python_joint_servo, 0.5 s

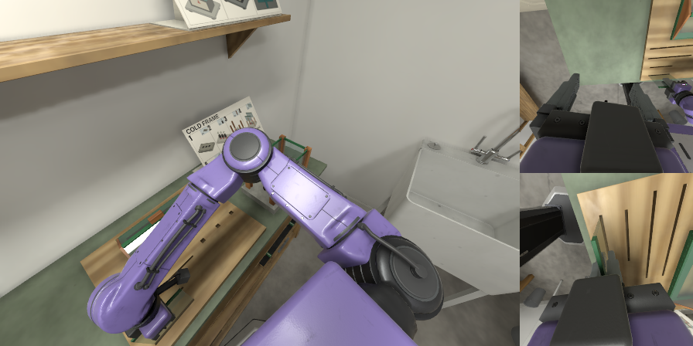R joints 104 -3 68 105 -60 -77 20, 310 101 98, 0 0 -100, 96 27 0, 8. L joints 169 79 38 104 -12 -148 82, 400 441 380, 0 0 -100, 0 -100 0, 94. Torso joints 830. Base. Head -37 46. Camera 115 -48 687, 56 -42 -72, -60 -80 0
right.servo_j([1.818, -0.059, 1.187, 1.828, -1.039, -1.337, 0.341])
right.gripper.move(0.008)
left.servo_j([2.954, 1.383, 0.657, 1.808, -0.209, -2.584, 1.431])
left.gripper.move(0.094)
torso.move(0.830)
base.move(0.000, 0.000, 0.000)
head.move(-0.644, 0.800)

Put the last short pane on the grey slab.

right.servo_j([1.910, -0.004, 1.243, 1.874, -0.928, -1.385, 0.355])
right.gripper.move(0.000)
left.servo_j([2.956, 1.382, 0.656, 1.809, -0.207, -2.584, 1.433])
